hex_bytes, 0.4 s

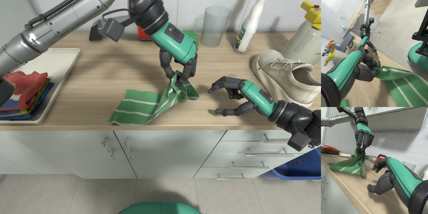R 164 348 287, -70 65 31, -32 -67 67, 49, tips 15 15 124, 23 79 125, 6 79 125, -10 40 66, -21 39 59. L 41 278 301, 2 100 9, -94 -1 35, 0, tips 15 -40 123, 23 -54 125, 5 -52 124, -10 -43 56, -22 -41 51. Base. Head 0 46. Camera 1291, 0 80 60, 100 0 0

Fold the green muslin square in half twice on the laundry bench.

7FD7F37EF7B180A87B7CD8008008008008008008008008008008008008008008007A682B8098138077FEFFF800800800800800800800800800800800800800800800800800800800800
